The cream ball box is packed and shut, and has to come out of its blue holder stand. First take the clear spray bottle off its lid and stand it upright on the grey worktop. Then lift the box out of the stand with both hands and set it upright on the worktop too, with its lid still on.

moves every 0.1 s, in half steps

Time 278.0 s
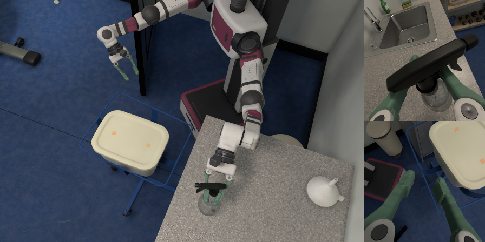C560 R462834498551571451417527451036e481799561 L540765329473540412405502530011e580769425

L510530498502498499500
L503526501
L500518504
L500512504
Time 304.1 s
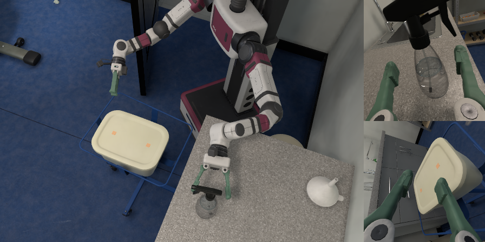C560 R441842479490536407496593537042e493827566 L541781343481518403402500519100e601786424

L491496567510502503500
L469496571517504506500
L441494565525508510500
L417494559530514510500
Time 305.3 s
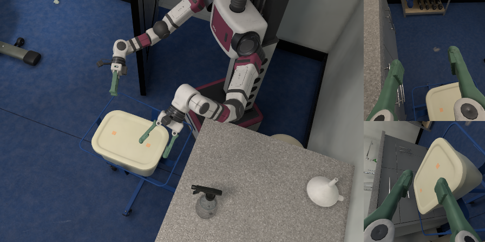C560 R441842479490536407496593537042e493827566 L489780382447557437415465540077e565787427

L407516554520516507461
L410520555518516508500
L412524556516514509500
L412526556514512510500
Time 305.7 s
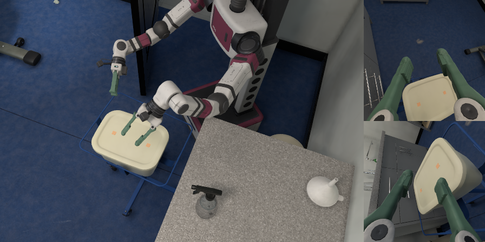C560 R441842479490536407496593537042e493827566 L469785394437561452422455544042e551787434

L415530558514512510500
L416534560513512512500
L420538560513512512500
L423540561511512513500
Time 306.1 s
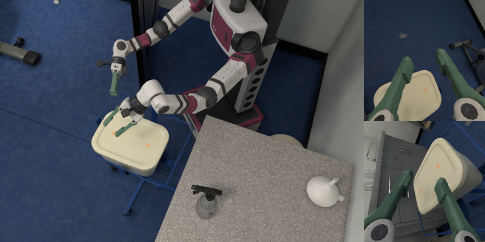C560 R441842479490536407496593537042e493827566 L450793407429561464430445545042e540788442

L427546562510512515500
L430550563510510515500
L436556563511510517500
L443562564512510521500
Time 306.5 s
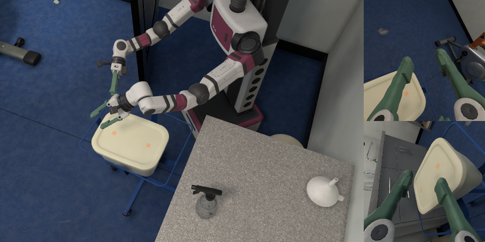C560 R441842479490536407496593537042e493827566 L434804422419554475441433546042e534794449

L453570563513510523500
L466574562512510526500
L487580556514510531500
L512580549516510532500
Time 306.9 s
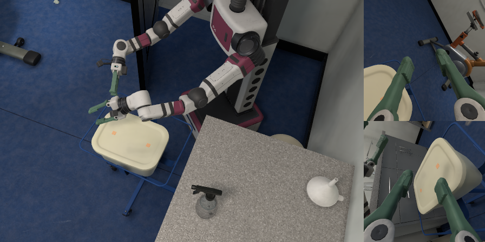C560 R441842479490536407496593537042e493827566 L428821435409538487460419542042e535810455

L542578538516508532500
L566570529516506530500
L581560521514504527500
L582550514513502523500
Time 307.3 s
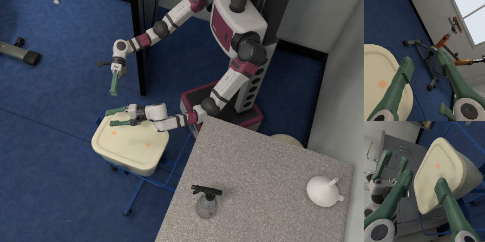C560 R441842479490536407496593537042e493827566 L442836442402520494479408534042e551834459

L574540510511500517500
L562528507509500512500
L544516503505500509500
L526508501
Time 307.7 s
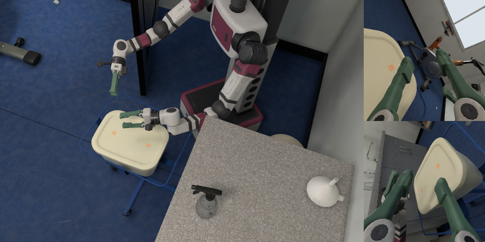C560 R441841479490536407496593537042e493827566 L454841443401512494487405528042e564845464

L513504500501500502500
hold
hold
hold
L500496500501498502500
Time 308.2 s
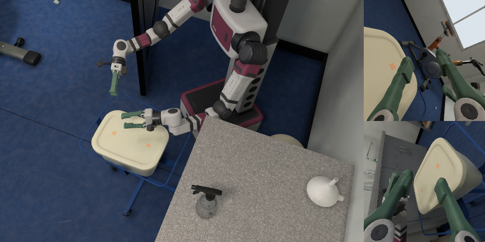C560 R441842479490536407496593537042e493828566 L455842443401512494487405528042e565846464

L499482496500496506500
L496458491499492515500
L496430482501486525500
L500410472504478535500
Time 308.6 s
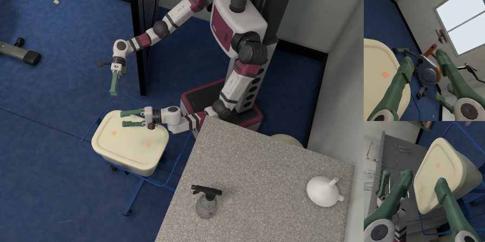C560 R441842479490536407496593537042e493827566 L454833441401501488496404527042e564846465

L512396459507470540500
L525396446512462538500
L538404437518454536500
L550424428526450531500
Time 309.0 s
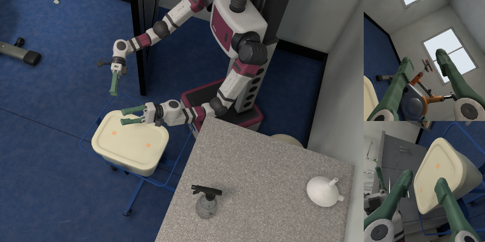C560 R441842479490536407496593537042e493827566 L459811429411475461517404521042e561846469

L558456427536450521500
L556490434543452512500
L551522449548458501500
L540548466550468490500
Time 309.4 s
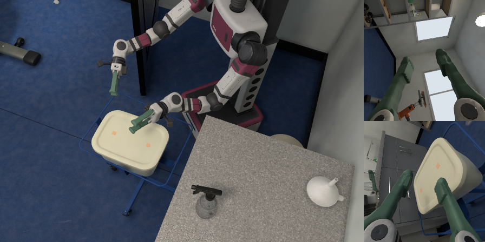C560 R441842479490536407496593537042e493827566 L471807415432485428523403499042e556846475

L527564488549478482500
L515570507545486479500
L508566521540494476500
L504556526535502478500
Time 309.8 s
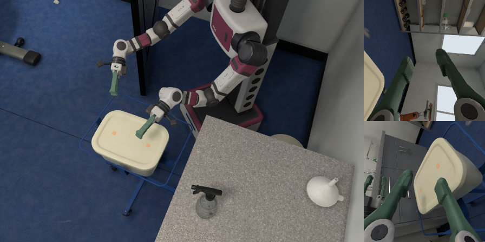C560 R441842479490536407496593537042e493827566 L475822415440520422510406468042e552845480

L502542527526504484500
L501528519515504488500
L500514511508502493500
hold
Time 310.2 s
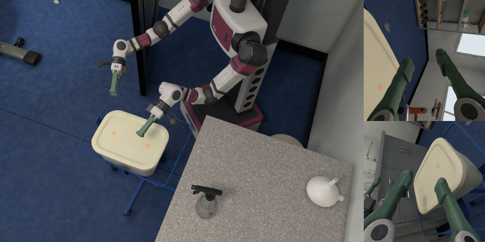C560 R441842479490536407496593537042e493827566 L475829420441536428501411455042e551845482

hold
hold
R500504500 L500502500
R500516500e500516500 L500514500e502516499
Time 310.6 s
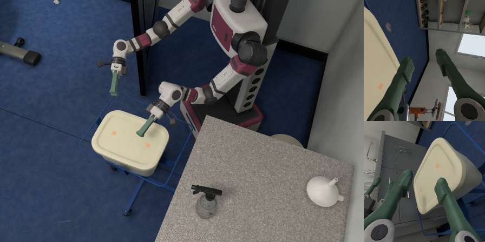C560 R441842479490536407496593537042e493827566 L475829420441536428501411455042e551845482

R500530500e500534500 L500532500e502534499
R500544500e500544500 L499546498e502544499
R500554500e502544499 L499552498e505546502
R500548500e502542499 L502546499e505544502
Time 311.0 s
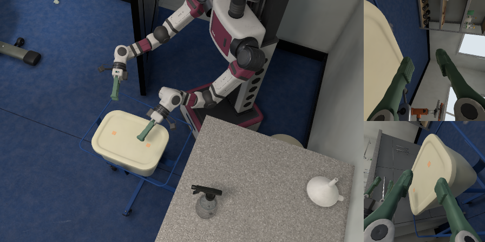C560 R441853479490536407496593537042e493836566 L475840420441536428500411455042e551853482

R500538500e500540500 L503540501e503542501
R500538500e500540500 L500540500e500540500
R500540500e500540500 L500540500e500540500
R500534500e500540500 L500534500e497538499
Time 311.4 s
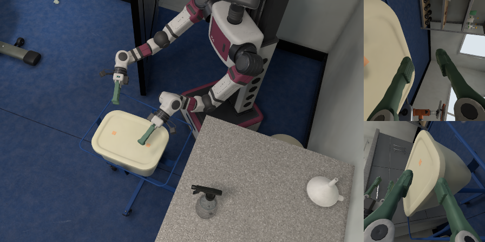C560 R441862479490536407496593537042e493845566 L475848420441536428500411455042e551862482

R500522500e498534501 L500522500e495532498
hold
hold
hold
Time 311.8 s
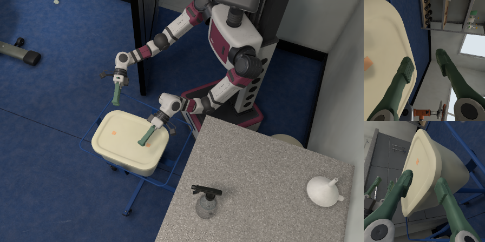C560 R441863479490536407496593537042e493849566 L475850420441536428501411455042e550866482

hold
hold
L504500499497500499500
L507498497494502496500
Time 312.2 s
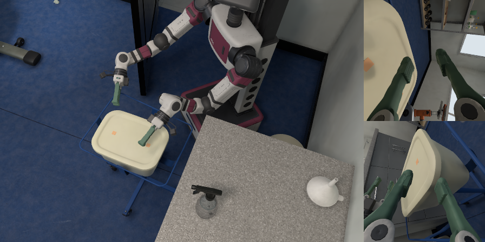C560 R441863479490536407496593537042e493849566 L476850419441536428500410456042e551866482

L515494494490504491500
L522492490487504488500
L529492487483504483500
L533492485480506480500
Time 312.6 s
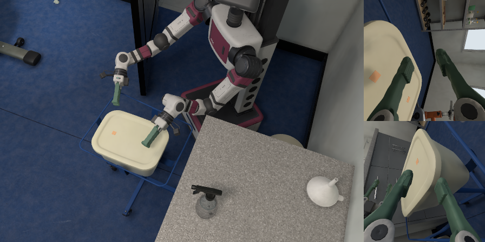C560 R441863479490536407496593537042e493849566 L481848417442534426488406467042e553868481

L535492485477508479500
L536496487477508479500
L536500487477508479500
L534504487477508479500
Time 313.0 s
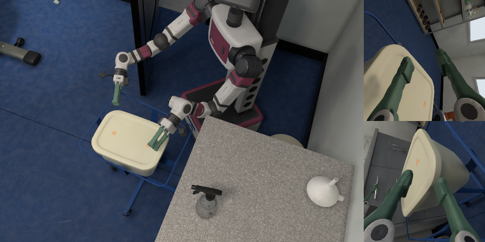C560 R441863479490536407496593537042e493849566 L489848414442531424470406485042e559870479

L534514487479510478500
L533524490480514480500
L529540493480518482500
L524556495484520485500
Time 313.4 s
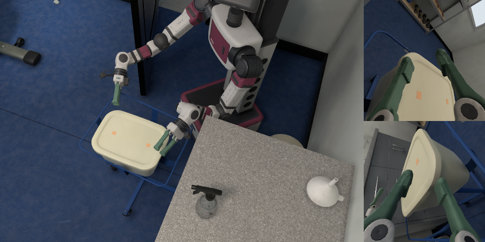C560 R441863479490536407496593537042e493849566 L496855412438528427455411503042e569874478

L517560500489518489500
L514558503495516491500
L510542503499512496500
L505526502499508498500
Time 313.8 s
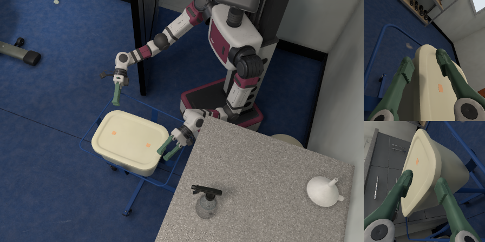C560 R441863479490536407496593537042e493849566 L498866413432529433452413511042e580877479

L503514501
hold
L500500500
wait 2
R499504498 L496504495
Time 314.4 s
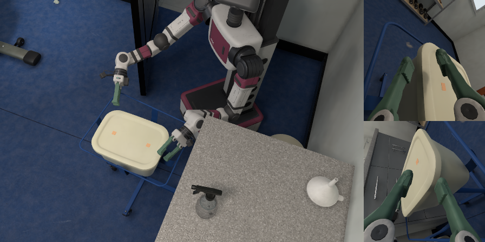C560 R441863479490536407496593537042e493849566 L498867413431529433452413512042e582878479

R500510496 L492508490500502500500
R500518494 L489516481500504500500
R498526490 L483520472500504500500
R497528486 L478520474500506500500
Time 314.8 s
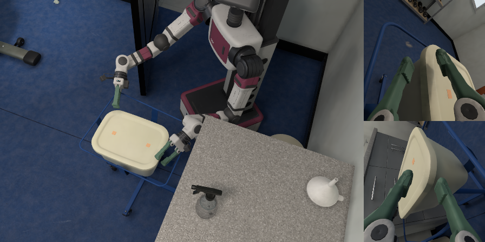C560 R440868477490536407496593537042e493848564 L495870408430529435452413513042e581876475

R498528484 L477518479500508500500
R497520482 L481512488500508500500
R497512482 L486502497500508500500
R497508482 L487500500500508500500
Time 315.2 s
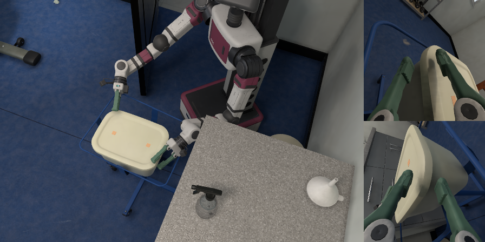C560 R440872473490536407496593537042e493844560 L491873406426529440453413516042e580875471

R499506481500500500460 L487500500500508500460
R499504485501502502460 L487500500500508500460
R498504490501502502460 L492498501500506500460
R499502496502500499460 L496498501
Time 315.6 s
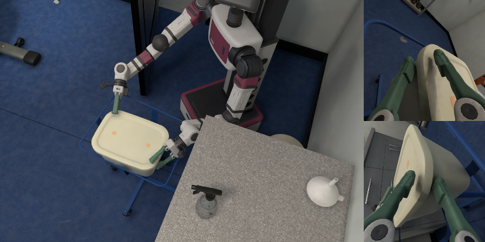C560 R440873470489536407495593537030e492840556 L489873406423529443453413519031e580874469

R499500498 L498500501500502500465
R500500500500500500500
hold
hold
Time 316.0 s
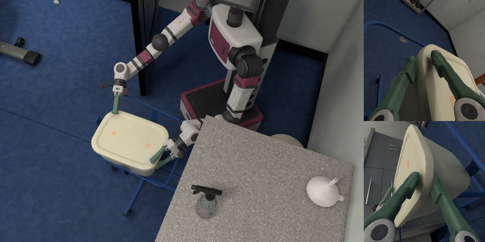C560 R439873470489536407496593537019e492839555 L489872406423529443453414520025e580874469

hold
hold
hold
R501498497 L499498503
R499494498 L497494503
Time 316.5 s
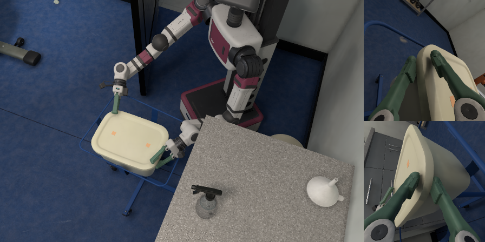C560 R439873470490537408496593537018e492839556 L489872406423529444453414519024e580874469

R498482501 L495484504
R494472502 L494472507501498502500
R489464506 L489462511
R484462508499498503500 L483460513
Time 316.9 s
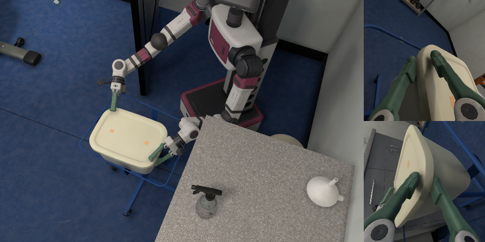C560 R437867471490537408496593537018e491839557 L487867407423530443453414518024e577873469

R484466508 L483464513
R485472506 L485472512
R491478504 L491478510
R494486502 L494484507501500502500
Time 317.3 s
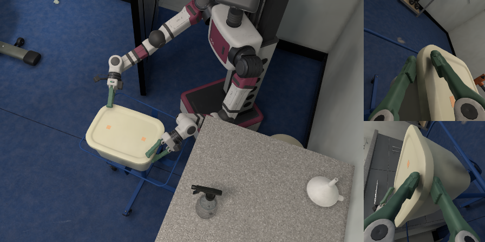C560 R434863473490536407496593537018e488835557 L484862409424529443453414518024e573872469

R498492501
hold
R501496497
hold
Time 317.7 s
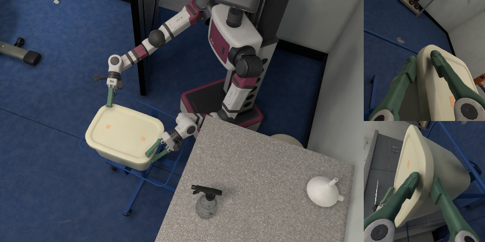C560 R434862473490536407496593537018e488834557 L484862409423529443453413518024e573872469

hold
hold
hold
hold
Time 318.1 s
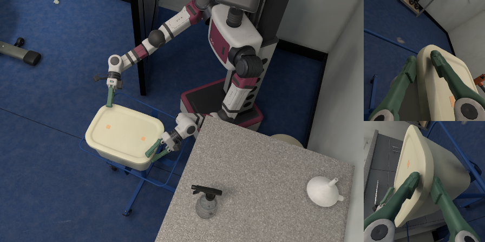C560 R434862473490536407496593537018e488834557 L484862409423529443453413518024e573872469

hold
hold
hold
hold
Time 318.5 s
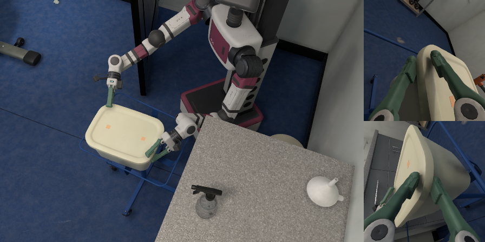C560 R434862473490536407496593537018e488834557 L484862409423529443453413518024e573872469

hold
R502494499 L499494503
R502490499e499488498 L499488503e499494503
R501482497e499478496 L501480502e499486503
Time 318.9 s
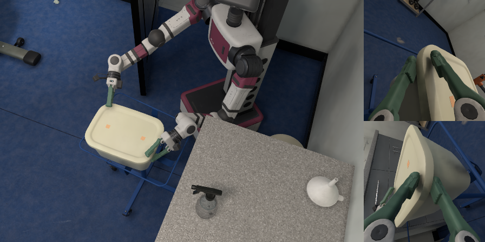C560 R434861473490536407496593537018e488833557 L484861409423529443453413518024e573872469

R504476499e499476498 L501476504e499480503
R504470499e499472498 L501470504e499476503
R502464499e499466498 L501464502e498468501
R504458499e499460498 L501458502e498462501
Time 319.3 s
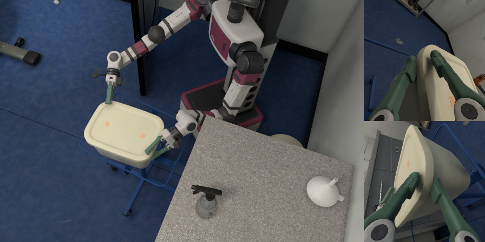C560 R434854473491536407496593537018e488827557 L484854409423529443453413518024e573866469

R504452499e499456498 L501452502e498458501
R504448499e500456500 L501446502e496456500
R502444499e498456501 L499442503e495454498
R502442499e499458503 L499440503e495454498
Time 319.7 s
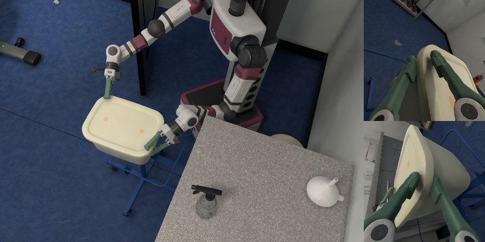C560 R434843473490536407496593537018e488817558 L484843409423529443453413518024e572855469

R504446499e500458500 L501446502e497456499
R504454499e499456498 L501452502e498458501
R504454499e499456498 L501452502e498458501
R504452499e499454498 L501452502e499458503
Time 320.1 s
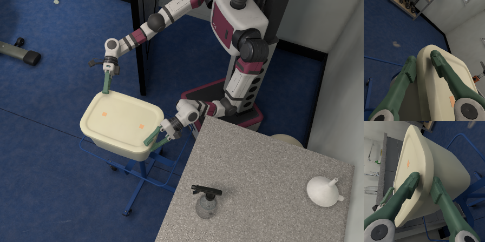C560 R434833473490536407496593537018e488808558 L484832409423529443453413518024e572845468

R502452499e499454498 L501452504e499458503
R504454499e499454498 L501454504e499458503
R504454499e499454498 L501454502e498458501
R504452499e499454498 L501452502e498456501
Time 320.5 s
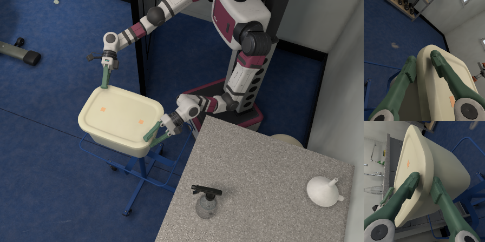C560 R434823473491536407496593537018e488798558 L484823409423529443453413518024e572835469

R504452499e499454498 L501450502e498456501
R502452499e499454498 L501450502e496456501
R502454499e499454498 L501454502e499458503
R504454499e499454498 L501454502e499458503
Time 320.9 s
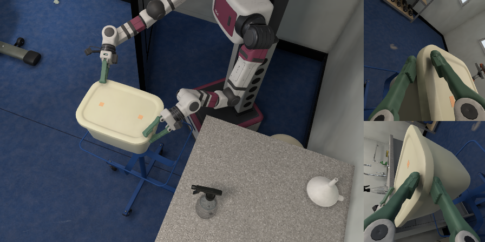C560 R434813473491536407496593537018e487788558 L484813409423529443453413518024e572825468

R504452499e499456498 L501452502e498458501
R504450499e499456498 L501450502e496456501
R504454499e499454498 L501452504e497458503
R504454499e499454498 L501454504e499458503
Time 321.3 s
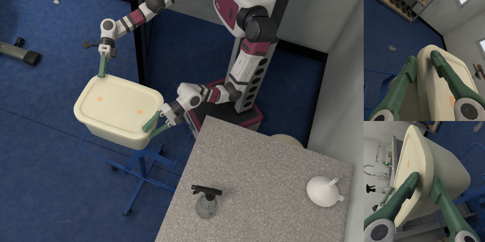C560 R434803473491536407496593537018e488778558 L484803409423529443453413518024e572815468

R502454499e499454498 L501454502e498458501
R502452499e499454498 L499452503e496458501
R504454499e499456498 L501452502e498458501
R504450499e499456498 L501450504e498456501
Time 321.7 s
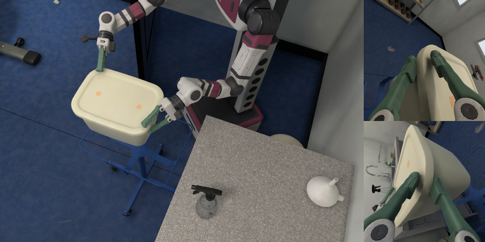C560 R434793473490536407496593537018e487768558 L484793409423529443453413518024e572806468

R504452499e499454498 L501452504e498456501
R504452499e499454498 L501450502e498456501
R504452499e499456498 L501452502e498456501
R504452499e499454498 L501452502e498458501
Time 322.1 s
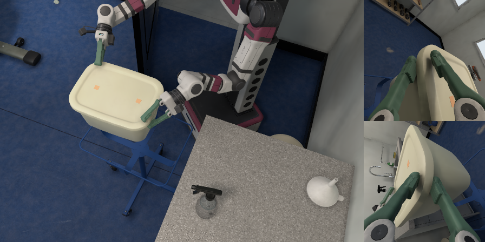C560 R434783473490536407496593537018e488758558 L484783409423529443453413518024e572796468

R504452499e499454498 L501452504e496458501
R504454499e499454498 L501454504e499458503
R504454499e499454498 L501454504e499458503
R504452499e499454498 L501452502e498456501
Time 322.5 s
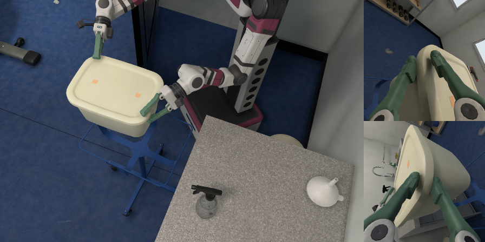C560 R434773473491536407496593537018e488748558 L484773409423529443453413518024e572786469

R504452499e499454498 L501452502e498456501
R504458499e500454496 L501456502e499458503
R504464499e500450494 L501464504e500460506
R504470499e500460496 L501472504e500470504
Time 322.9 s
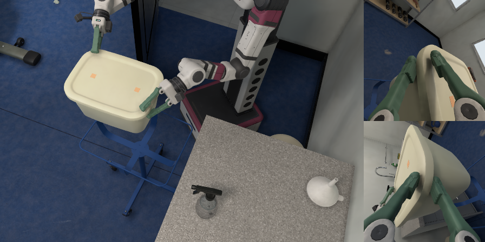C560 R434765473490536407496593537018e488738557 L484765409423529443454413518024e573776469

R504476499e499476498 L501476504e498482501
R504484499e499486498 L501484502e496492500
L499490503
hold
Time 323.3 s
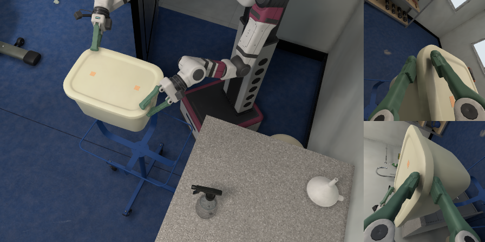C560 R434763473490537407496593537018e488735558 L484763409423529443454413518024e573773469

hold
hold
R506494493500498500500 L506492500500498500500
R510492488 L511492496
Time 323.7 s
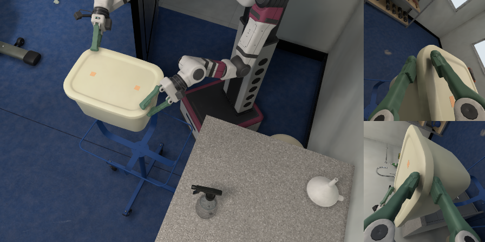C560 R434763472491537407496593537018e488734557 L484762408424530442453413518024e573773469

R518490478499496503500 L518490487498498501500
R525488471499496503500 L529488481498496501500
R536488465501492502500 L546490481500494500500
R544490464501490502500 L561490486500490500500
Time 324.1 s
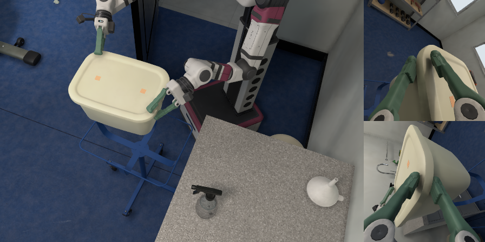C560 R439761466495537407495593537018e489733554 L492761404426529440453413516024e578773465

R552492468499486503500 L577492495500486500500
R557496470499484503500 L588496506498484501500
R562498470499482503500 L595498509498482501500
R565498469499480503500 L598498510498482501500
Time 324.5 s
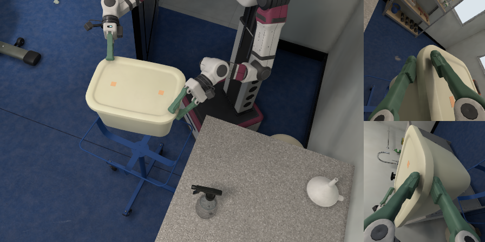C560 R451761460506536407490593536018e492735551 L511761405434529431451413510024e593775467

R567500468501480502500 L598500510500482500500
R570500470501480502500 L599500512499482498500
R572500471499482503500 L599500512497482499500
R575502472499482503500 L599500514497482499500
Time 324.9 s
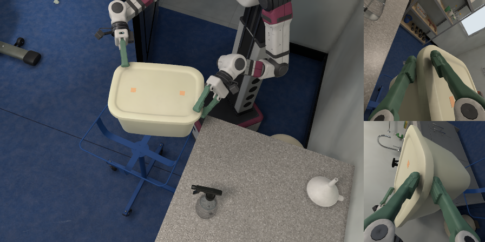C560 R466762453518536409485593534018e496737548 L533762407444529422451413503024e610774472

R577502471499482503500 L599500514499482498500
R577502471499482503500 L597502515499484498500
R576502474499482503500 L593504514499484498500
R570504476499484503500 L587504514499486498500
